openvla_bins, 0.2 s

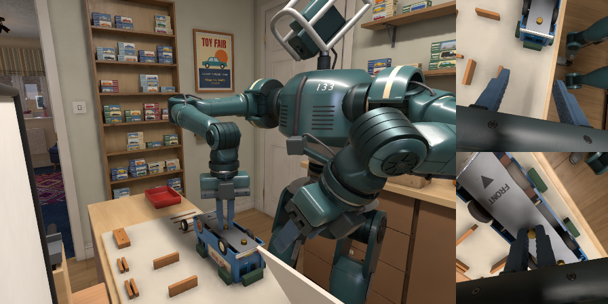R -6 169 611, 2 98 20, 99 -5 11, 12. L 112 138 417, -30 71 64, 84 -12 53, 60. Base. Camera 390, -2 -98 -21

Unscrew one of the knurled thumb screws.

128 128 128 128 145 132 61 128 128 128 128 128 128 140 128 128 128
